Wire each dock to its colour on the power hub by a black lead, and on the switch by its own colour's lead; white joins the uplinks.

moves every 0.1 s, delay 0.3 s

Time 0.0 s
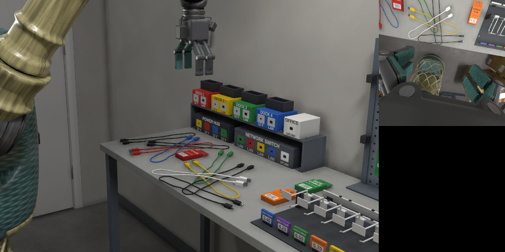C516 R503561600500600500546500411112e472462491

hold
B500500502
B501500508
B501500516
B501500524
R499500502 B502500531
B503500538
B503500545
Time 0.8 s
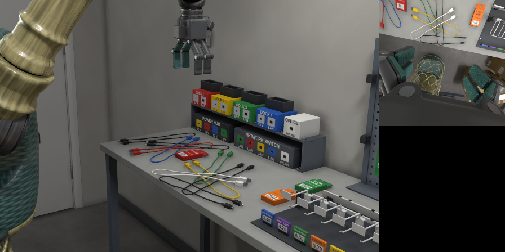C516 R501561605500600500549500413112e474462494

B503500552
B504500558
B504500564
R499500501 B505500569
B505500573
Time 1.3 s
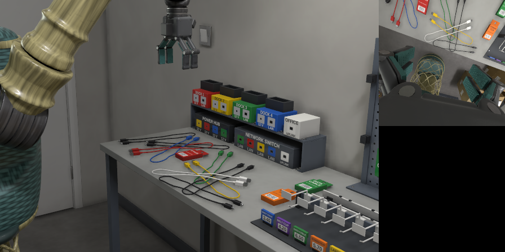C516 R489561629500600500563500422112e480462513

R499500501 B505500577
R499500501 B505500579
B506500581
B506500582
B505501584
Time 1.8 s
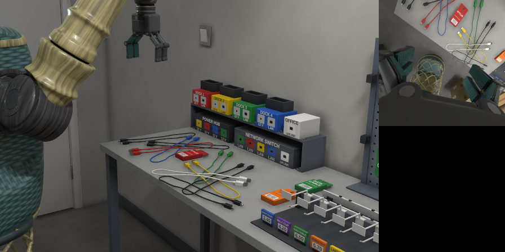C516 R461561663500600500582500442112e484462548

B505501584
B506501582
B506501581
B505500579
B505500575
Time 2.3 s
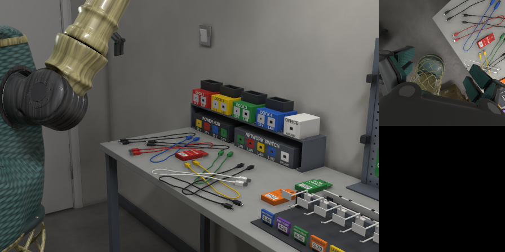C516 R419560690500600500595500470112e476462588

B505500572
B505500566
B504500562
B504500557
B503500550
